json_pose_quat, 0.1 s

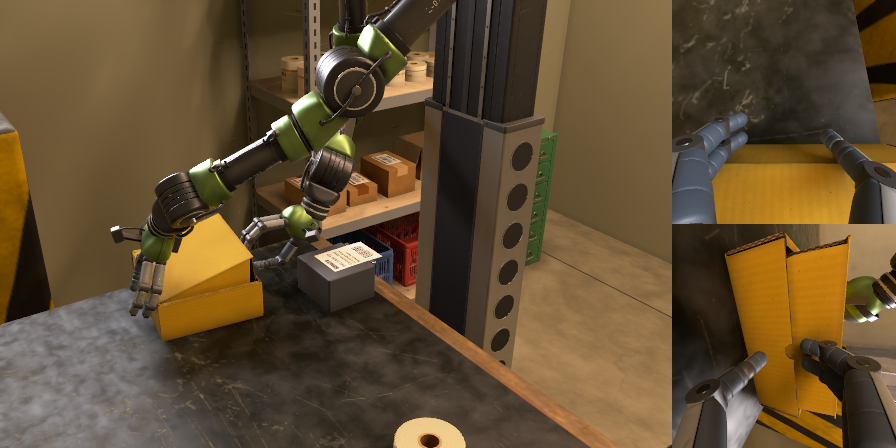R 412 -88 923, 91 -13 -39, 39 -6 92, 37, tips 0 -27 146, 12 26 146, -12 27 147. L 655 -85 912, 40 -6 -91, -24 -97 -4, 80, tips 0 49 145, 12 -48 147, -12 -48 147. Base. Camera 990 1053 1612, -51 -74 -44, -82 57 0
{"right": {"position": [0.412, -0.088, 0.923], "rotation": [0.417, 0.632, 0.544, 0.362], "gripper": 0.037, "thumb": [0.000, -0.027, 0.146], "index": [0.012, 0.026, 0.146], "middle": [-0.012, 0.027, 0.147]}, "left": {"position": [0.655, -0.085, 0.912], "rotation": [0.005, 0.971, -0.120, 0.206], "gripper": 0.080, "thumb": [0.000, 0.049, 0.145], "index": [0.012, -0.048, 0.147], "middle": [-0.012, -0.048, 0.147]}, "base": [0.000, 0.000, 0.000]}

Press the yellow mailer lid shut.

{"right": {"position": [0.407, -0.088, 0.943], "rotation": [0.392, 0.649, 0.558, 0.337], "index": [0.012, 0.027, 0.147], "middle": [-0.012, 0.026, 0.146]}, "left": {"position": [0.654, -0.085, 0.912], "rotation": [0.004, 0.971, -0.121, 0.207], "gripper": 0.079, "middle": [-0.012, -0.047, 0.147]}}
